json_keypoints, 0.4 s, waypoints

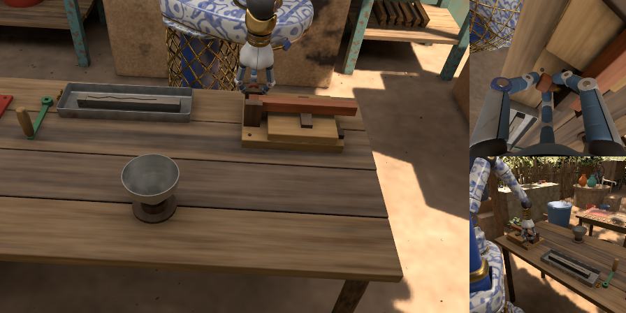R 240 -327 844, -2 2 -100, 51 -86 -3, 23, tips 0 -24 146, 16 7 145, -15 7 146. Base. Camera 673 -1182 1543, -34 62 -71, 85 53 5
{"arm": {"points": [242.3, -329.4, 963.9, 228.6, -308.3, 844.6, 250.4, -345.4, 843.3], "thumb": [0.0, -23.9, 146.0], "index": [16.4, 7.1, 145.2], "middle": [-15.3, 6.7, 145.7]}, "base": [0.0, 0.0, 0.000]}

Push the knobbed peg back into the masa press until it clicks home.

{"arm": {"points": [242.0, -327.7, 963.7, 223.1, -297.7, 844.7, 255.3, -352.5, 842.8], "thumb": [0.0, -29.0, 146.1], "index": [26.8, 15.1, 145.6], "middle": [-27.9, 14.9, 145.3]}, "base": [-0.2, 0.3, 0.000]}
